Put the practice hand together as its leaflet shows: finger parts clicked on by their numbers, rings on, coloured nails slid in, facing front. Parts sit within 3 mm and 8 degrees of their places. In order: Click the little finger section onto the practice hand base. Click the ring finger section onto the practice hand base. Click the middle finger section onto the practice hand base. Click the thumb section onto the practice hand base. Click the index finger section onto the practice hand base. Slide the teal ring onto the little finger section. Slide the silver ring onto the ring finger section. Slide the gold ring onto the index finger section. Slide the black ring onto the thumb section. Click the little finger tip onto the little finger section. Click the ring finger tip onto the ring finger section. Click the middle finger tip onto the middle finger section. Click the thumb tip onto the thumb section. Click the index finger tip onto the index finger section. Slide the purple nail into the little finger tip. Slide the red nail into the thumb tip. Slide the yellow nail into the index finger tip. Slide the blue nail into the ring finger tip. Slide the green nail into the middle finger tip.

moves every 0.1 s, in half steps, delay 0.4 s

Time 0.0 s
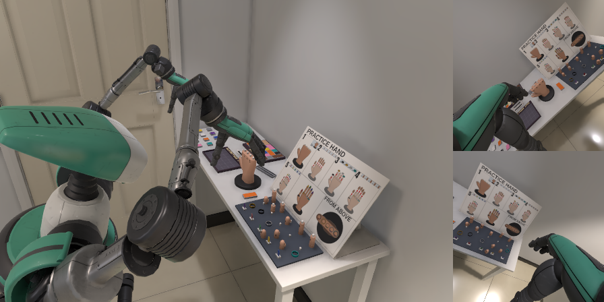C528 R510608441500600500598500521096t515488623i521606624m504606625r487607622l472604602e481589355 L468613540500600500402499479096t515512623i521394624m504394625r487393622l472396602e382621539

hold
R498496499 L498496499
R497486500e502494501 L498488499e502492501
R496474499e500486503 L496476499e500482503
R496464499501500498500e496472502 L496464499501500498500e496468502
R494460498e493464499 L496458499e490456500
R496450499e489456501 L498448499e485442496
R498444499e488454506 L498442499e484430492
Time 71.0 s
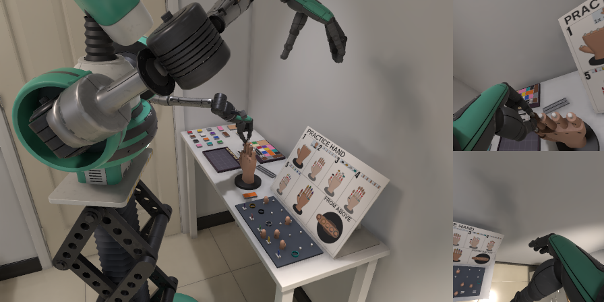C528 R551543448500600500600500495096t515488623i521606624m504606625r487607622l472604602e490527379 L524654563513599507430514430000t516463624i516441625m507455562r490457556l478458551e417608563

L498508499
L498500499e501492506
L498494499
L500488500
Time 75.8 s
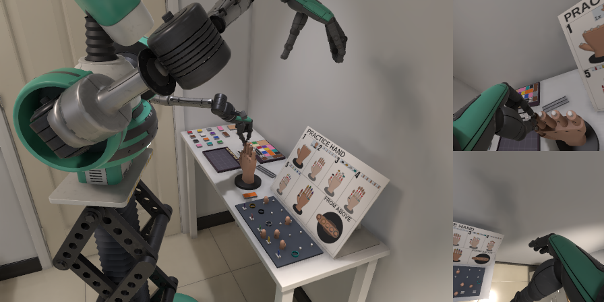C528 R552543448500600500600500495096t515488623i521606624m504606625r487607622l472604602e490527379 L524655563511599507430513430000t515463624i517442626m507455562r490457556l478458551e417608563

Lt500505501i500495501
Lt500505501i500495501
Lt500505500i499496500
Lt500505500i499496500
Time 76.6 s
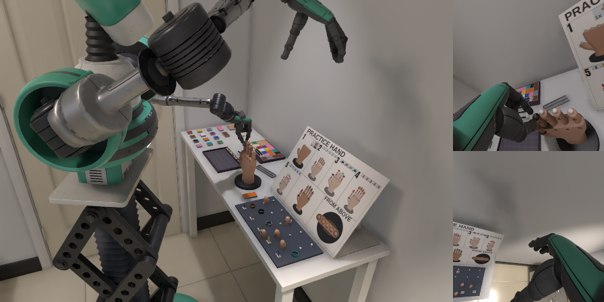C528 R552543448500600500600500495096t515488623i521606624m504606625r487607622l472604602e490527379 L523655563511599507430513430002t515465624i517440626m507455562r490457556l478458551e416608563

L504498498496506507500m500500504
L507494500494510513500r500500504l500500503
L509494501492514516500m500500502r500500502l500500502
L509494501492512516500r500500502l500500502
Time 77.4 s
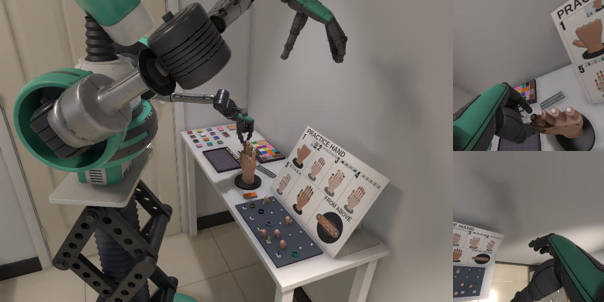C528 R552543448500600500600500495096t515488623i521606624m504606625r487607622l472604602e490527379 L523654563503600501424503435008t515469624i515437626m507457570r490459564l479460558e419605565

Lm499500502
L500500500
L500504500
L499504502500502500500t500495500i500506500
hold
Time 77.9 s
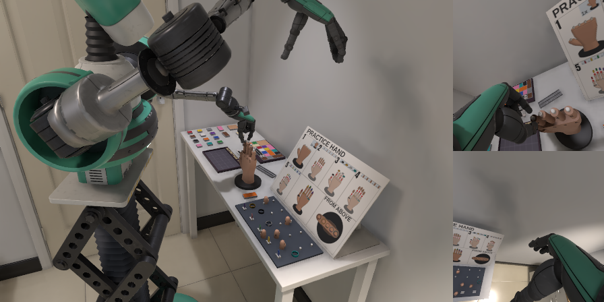C528 R552543448500600500600500495096t515488623i521606624m504606625r487607622l472604602e490527379 L524654563499600500423500436007t515469624i515437626m507457573r490459566l479461560e422603567

Lt500495500i501506500
Lt500495500i501507500
Lt500495500i501506500
Lt500499500
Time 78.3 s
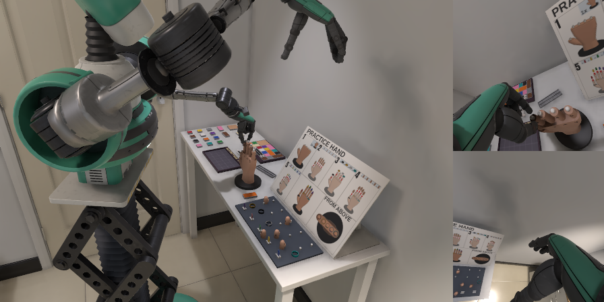C528 R552543448500600500600500495096t515488623i521606624m504606625r487607622l472604602e490527379 L524654563499600500422500437004t515467624i515439626m506457574r490459566l478461560e421603567

Lt501495498i501506497m500500499r500500499l500500499
Lt501491496i501510496m501500497r500500497l501500497
L500502500500506500500t501489496
L501500498500520500500t501489497i502510497m500500497r500500497l501499497
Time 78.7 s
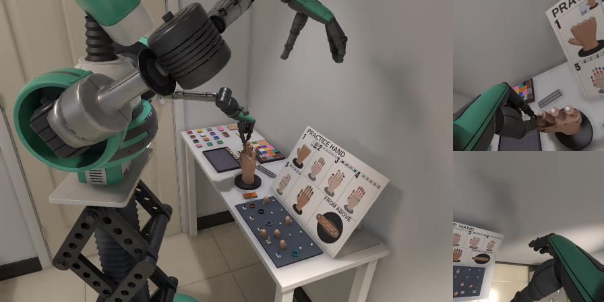C528 R552543448500600500600500495096t515488623i521606624m504606625r487607622l472604602e490527379 L524654563500600500422500437000t515464625i516444627m506457574r490459566l478461560e421603567

L499498497500530500500m500500497r500500497l501499497
L499496497500536500500m500500497
L500498500500536500500m500500497r500500497l500500498
L500498500500536500500m500500497r499500497l500500498e487476508
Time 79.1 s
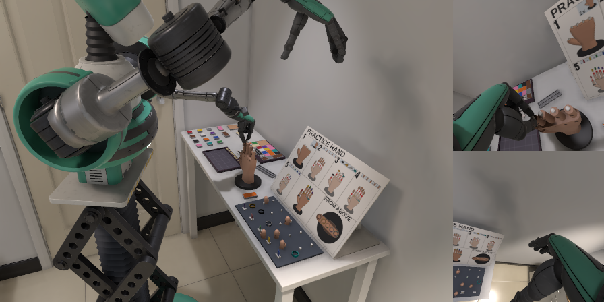C528 R552543448500600500600500495096t515488623i521606624m504606625r487607622l472604602e490527379 L524654563500600500421500439000t515463624i516445626m507457572r490459563l479461557e421603567

L500500500500526500500
L500498500501514498500m500500497r500499497l500499498
hold
hold
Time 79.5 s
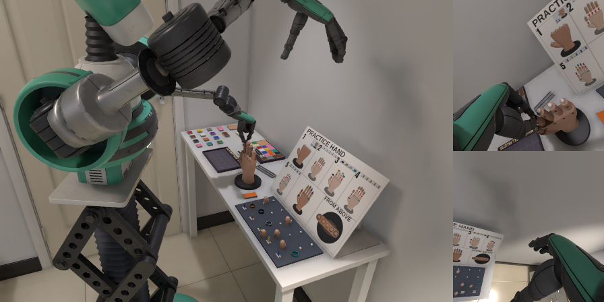C528 R552543448500600500600500495096t515488623i521606624m504606625r487607622l472604602e490527379 L524654563499600500408499460000t515463625i517445626m506457568r491459560l479460554e418600568

Lm500499498r499499499l500499499
L500500500498498499500
L500500500496492500500
L499500502494486498500
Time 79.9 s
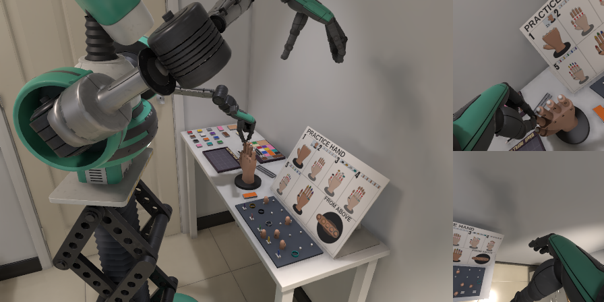C528 R552543448500600500600500495096t515488623i521606624m504606625r487607622l472604602e490527379 L524654563500600501405500469000t515463625i517445626m506457565r490459557l479459552e417598569

L499500502496488500500
hold
hold
L501504498
L501510498
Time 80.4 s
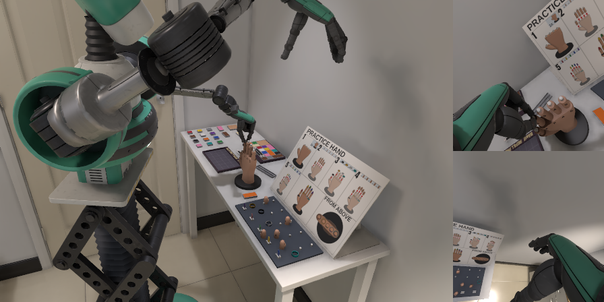C528 R552543448500600500600500495096t515488623i521606624m504606625r487607622l472604602e490527379 L524654563500600498407500464000t515463625i517445626m506456563r490458556l478459551e417599568

L499516497
L498520499
L497522501t502491497m500499499r500499499
L496522502
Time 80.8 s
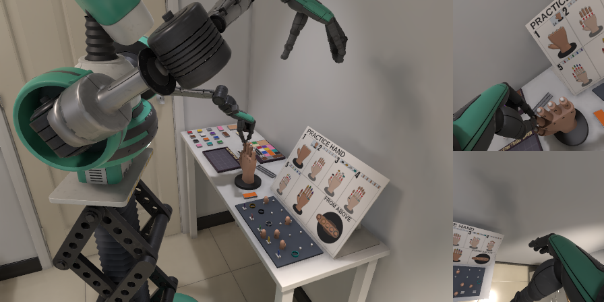C528 R552543448500600500600500495096t515488623i521606624m504606625r487607622l472604602e490527379 L524654563501600498408500462000t515463625i517445626m506456563r490458556l478459551e417599568

hold
hold
L493514503
L494508501
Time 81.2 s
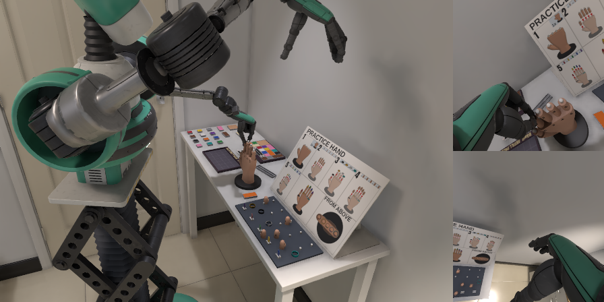C528 R551543448500600500600500495096t515488623i521606624m504606625r487607622l472604602e490527379 L525655562502600498407501462000t515463624i517445626m506455563r490458556l478459551e417600568

L494500501
L497496501
L497496501
hold
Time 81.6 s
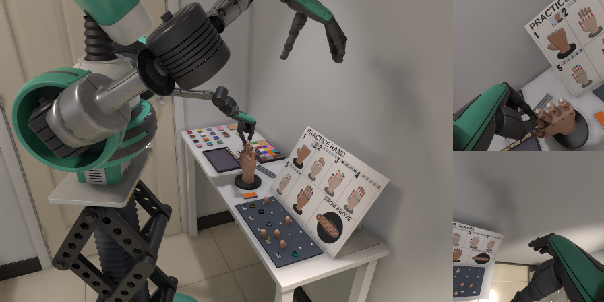C528 R551543448500600500600500495096t515488623i521606624m504606625r487607622l472604602e490527379 L524655562502600498407501462000t515463624i517445626m506455562r490457556l478459551e417600568

hold
hold
L500504500e502496504
L501512498e502496504
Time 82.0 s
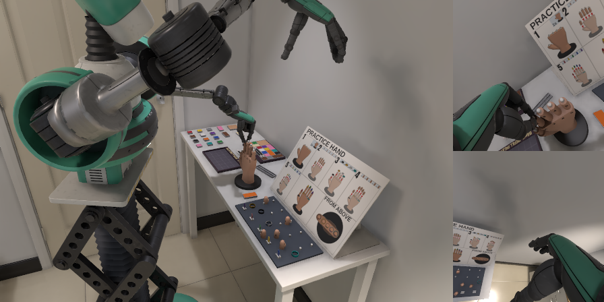C528 R552543448500600500600500495096t515488623i521606624m504606625r487607622l472604602e490527379 L524654563501600498408500462000t515463624i517445626m506455562r490457556l478459551e417600568

L500518500
L498524499t500491497i501511496
L497528501
L494528501
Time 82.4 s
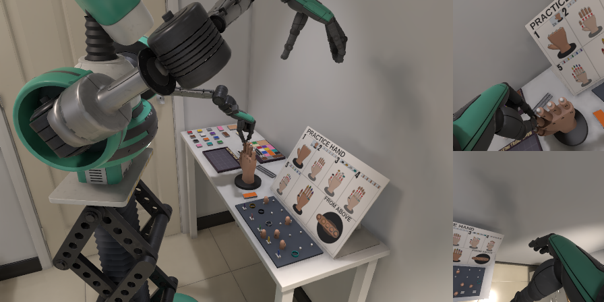C528 R552543448500600500600500495096t515488623i521606624m504606625r487607622l472604602e490527379 L524654563501600498408500462000t515463624i517445626m506455562r490457556l478459551e417599568

L493528503
L493526503
L493518503
L493508503
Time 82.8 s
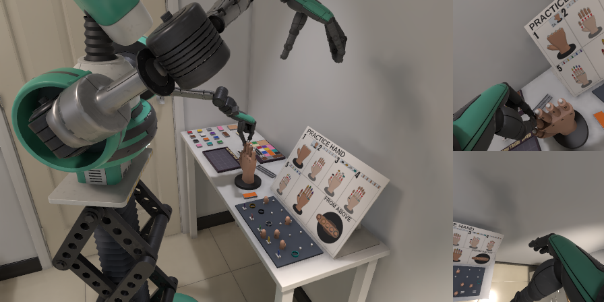C528 R551543448500600500600500495096t515488623i521606624m504606625r487607622l472604602e490527379 L525655562502600498407501462000t514464624i516446626m506455562r490457556l478459551e417599568

L494500501
L497496501
L497496501
hold
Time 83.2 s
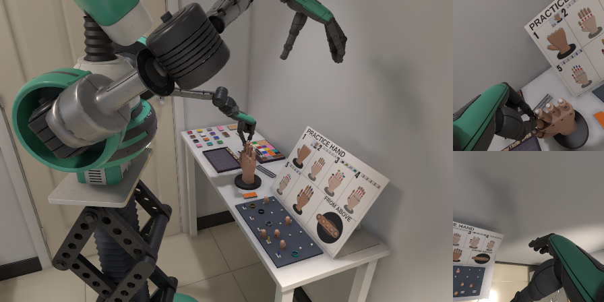C528 R551543448500600500600500495096t515488623i521606624m504606625r487607622l472604602e490527379 L524655562502600498407501462000t514464624i516446626m506455562r490457556l478459551e417599568

hold
L501498498
hold
L500502500
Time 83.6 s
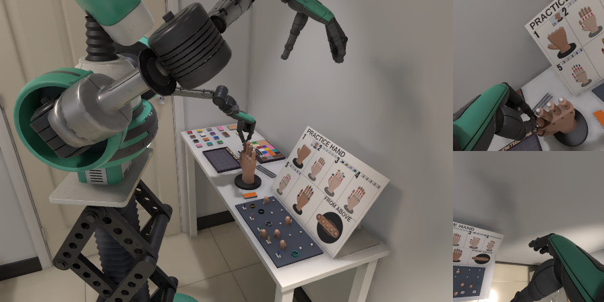C528 R552543448500600500600500495096t515488623i521606624m504606625r487607622l472604602e490527379 L524654562501600498408500462000t514464624i516446626m506455562r490457556l478459551e417599568

L498508499
L498518499
L498528499
L497532501
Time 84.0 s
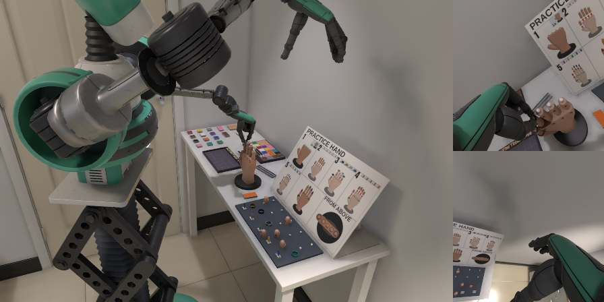C528 R552543448500600500600500495096t515488623i521606624m504606625r487607622l472604602e490527379 L524654562501600498408500462000t514464624i516446626m506455562r490457556l478459551e417599568

L494534501
L494534501
hold
L493528500
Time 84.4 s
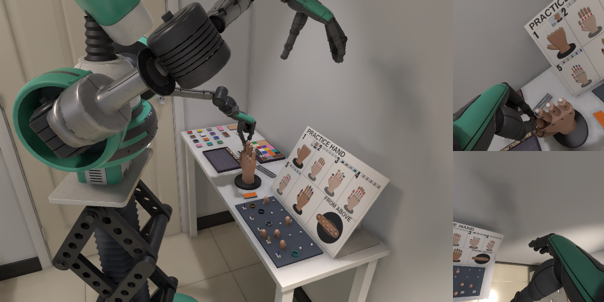C528 R551543448500600500600500495096t515488623i521606624m504606625r487607622l472604602e490527379 L524655562502600498407501462000t514464624i516447626m506455562r490457556l478459551e417600568

L493514500
L494504498e498494503
L496498500
L497494498
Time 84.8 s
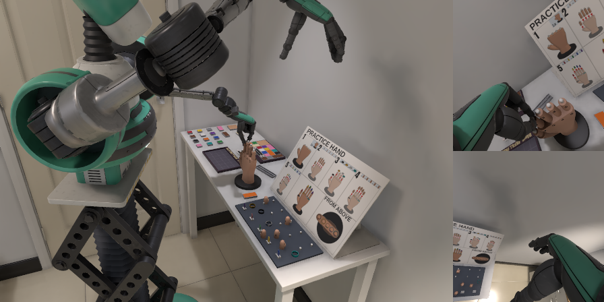C528 R551543448500600500600500495096t515488623i521606624m504606625r487607622l472604602e490527379 L525655562503600499407502462000t514465624i516447625m506455562r490457556l478459551e417600568

hold
hold
hold
hold
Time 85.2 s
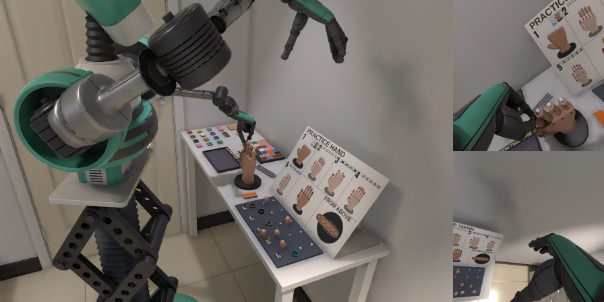C528 R552543448500600500600500495096t515488623i521606624m504606625r487607622l472604602e490527379 L524655563501600498408500462000t513464624i516446626m506455562r490457556l478459551e417599569

hold
Lt502492498i501509497
Lt502501501i500496501m500501501
Lt501520503i498479503m500500503r500501502l500500501
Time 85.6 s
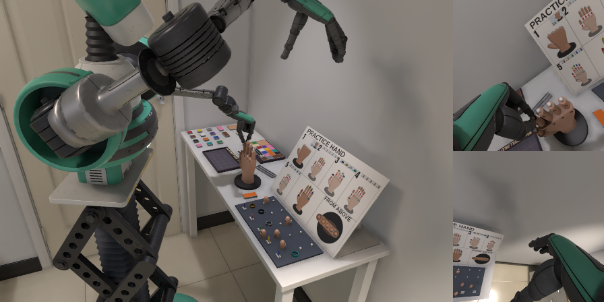C528 R552543448500600500600500495096t515488623i521606624m504606625r487607622l472604602e490527379 L524655563500600498408500462000t513464624i516446626m506455562r490457556l478459551e417599569

Lt500531502i498462501m500501505r500501504l500500502
Lt501544498i498459498m500501509r500500506l500501503
Lt501533496i500472496m500501508r500501507l500501505
Li501483496m500501507l500501503
Lm500500503r500502503
Lr500500502l501500502
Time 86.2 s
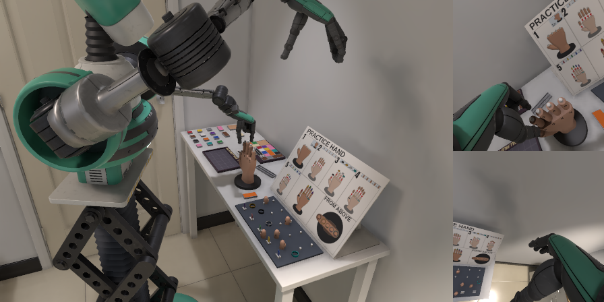C528 R552543448500600500600500495096t515488623i521606624m504606625r487607622l472604602e490527379 L524654562501600498407500462033t514485627i514419629m506455566r490458558l478459553e417599569

Lr500500502
Lt500501500
Li500499500l500500501
Ll500501501
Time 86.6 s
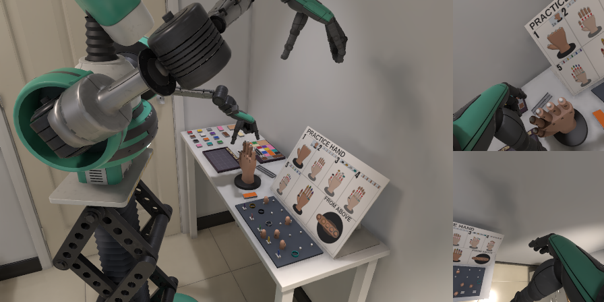C528 R552543448500600500600500495096t515488623i521606624m504606625r487607622l472604602e490527379 L524654562501600498408500462070t515511623i515396624m506457574r490460565l478460556e417599569

L500492500t500491501i500504501l500501502
L500474500t500488501i500509501
L503458488500502500500t500488501i500512501
L511456457500508500500t500491499i500509500
L522468426502512501500t500490494i500510492
L529488404502516501500t500487486i500511486e556476524
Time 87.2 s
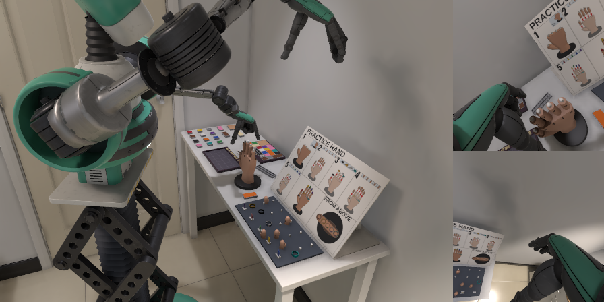C528 R552543448500600500600500495096t515488623i521606624m504606625r487607622l472604602e490527379 L524654562501600498408500462069t515511623i515397624m506456574r490459566l478461559e417599569

L533504395500518500500t501489484i501511483
L532514392500520500500t501491487i501509488
L531518396500520500500t501490494i501510495e585480512
L529522400500518500500t500498499i500500501m500500499r500500499l501500499e575520491
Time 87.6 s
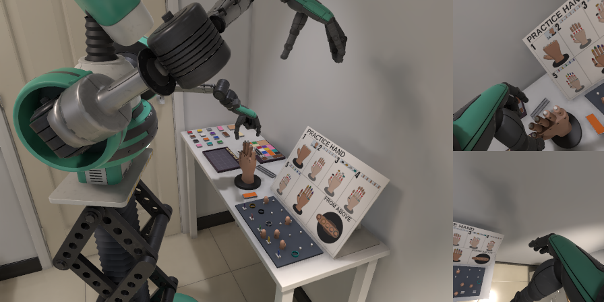C528 R551543448500600500600500495096t515488623i521606624m504606625r487607622l472604602e490527379 L526646555501600498406500466047t515496623i515411625m506456574r490459566l478461560e420597570

L532524399500518500500t500499500i500501500m499500500l501500500e562568466
L533526395500518500500t500498500i500502500m500500501
L533530395500520500500t500496499m500500501
L533532395500520500500t500499499i500501499
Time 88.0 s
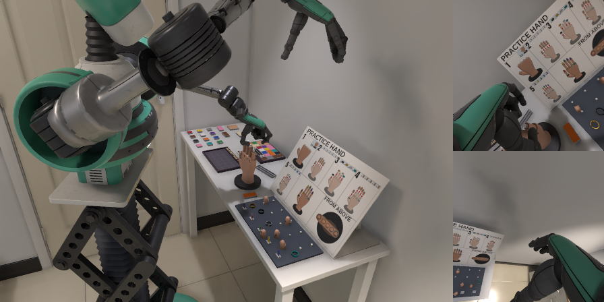C528 R552543448500600500600500495096t515488623i521606624m504606625r487607622l472604602e490527379 L533648534500600499402500479026t516482607i516425608m506456574r490459566l478461560e436592575

L533532395498518499500t500498499i500504499m500500499l500500499
L531534396498518499500t501500500i500501499l500501500
L530538398500518500500t500499500i501504499l500500499
L531540401501518498500t500499500i500499500r500500501l500500501
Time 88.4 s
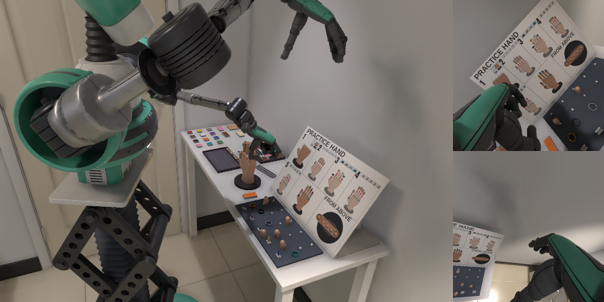C528 R552543448500600500600500495096t515488623i521606624m504606625r487607622l472604602e490527379 L538653516499600500401499490023t516480607i516427608m506456574r490459566l479461560e448607566

L531544401501518498500t500499500m500500501
L531546401498518499500
L530550403498516499500
L529554407498516499500
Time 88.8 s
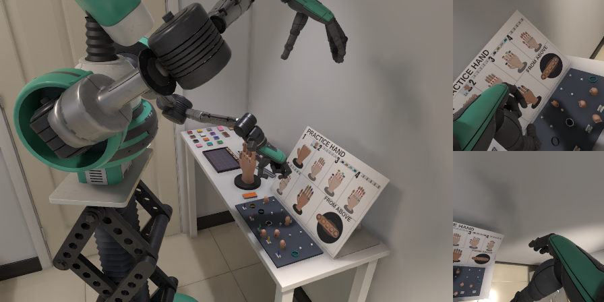C528 R552543448500600500600500495096t515488623i521606624m504606625r487607622l472604602e490527379 L545660492499600500400499505019t517478606i517430607m506456574r490460566l479461559e458619551

L527562410501516498500l500500499
L527568415501514498500
L524574423498512499500
L520578437498510499500
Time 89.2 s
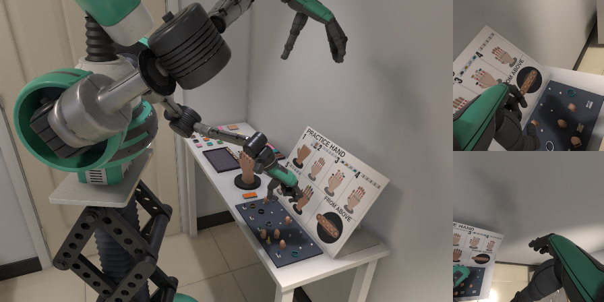C528 R552543448500600500600500495096t515488623i521606624m504606625r487607622l472604602e490527379 L552669472499600501402499518019t517477606i517429607m506456575r490460566l479461560e467625536

L514576457498508499500e515498450
L506564476
L503544492498502499500
L500524500
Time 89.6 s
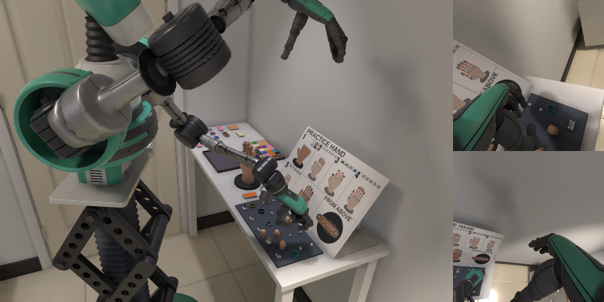C528 R552543448500600500600500495096t515488623i521606624m504606625r487607622l472604602e490527379 L557682454499600502404499528019t517477606i517429607m506456575r490460566l478461559e474627521

hold
L499502502
hold
hold
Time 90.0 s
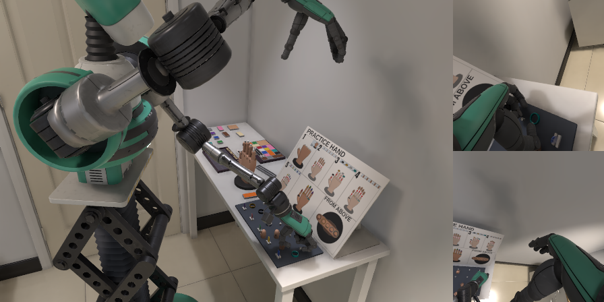C528 R552543448500600500600500495096t515488623i521606624m504606625r487607622l472604602e490527379 L559694447499600502405499532019t517477606i517429607m506456575r490460566l478461559e476627513

L502502501
L503504499498498499500
L503512499
L500520500
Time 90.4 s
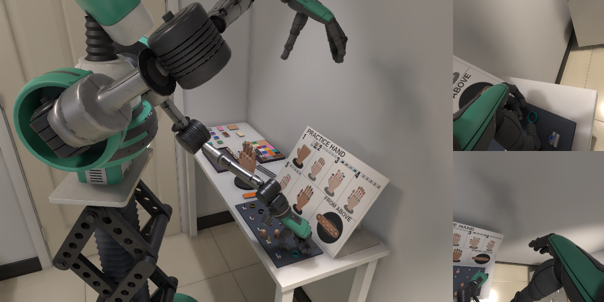C528 R552543448500600500600500495096t515488623i521606624m504606625r487607622l472604602e490527379 L559696447500600501405499532019t517477606i517429607m506456575r490460566l478461559e476627512

L500522500
L500518500
L500512500
L500508500
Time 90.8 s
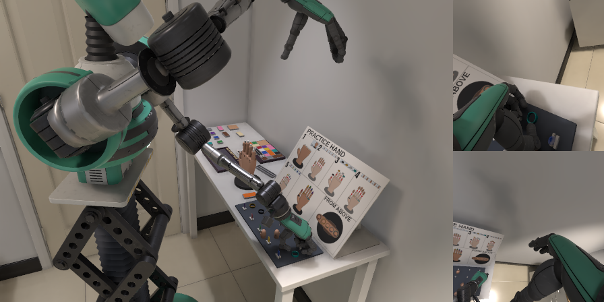C528 R552543448500600500600500495096t515488623i521606624m504606625r487607622l472604602e490527379 L559698447500600501405500532019t517477606i517429607m506456575r490460566l478461559e476627512

L497506501i500500501
hold
hold
Lt500499500i500501501
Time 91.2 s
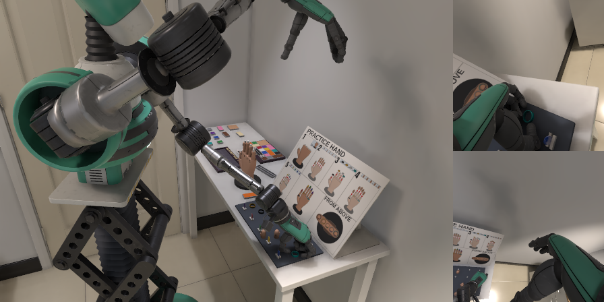C528 R552543448500600500600500495096t515488623i521606624m504606625r487607622l472604602e490527379 L559701447500600501405500532018t517477606i517430607m506456575r490460566l478461559e476627510

Lt501493500i501506501
Lt500488500i501511501
Lt500490501i501509501
Lt500501499i500501499m500500499r500500499
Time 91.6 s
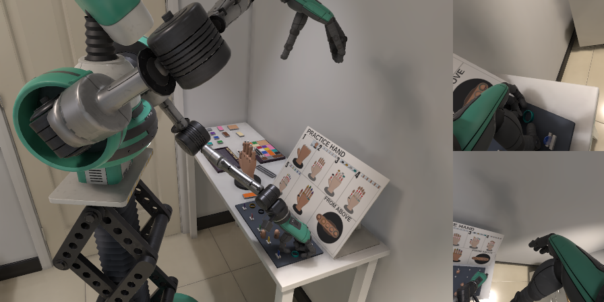C528 R552543448500600500600500495096t515488623i521606624m504606625r487607622l472604602e490527379 L559701447500600500405500532018t517477606i517430607m506456575r490460566l478461559e476627510

L496508502t501500498i501501498m500500497r500500497l501500497
hold
L497500501t500498500i500503500m500500497r500500497
L497494501i500504500m500500497r500500497l501499497
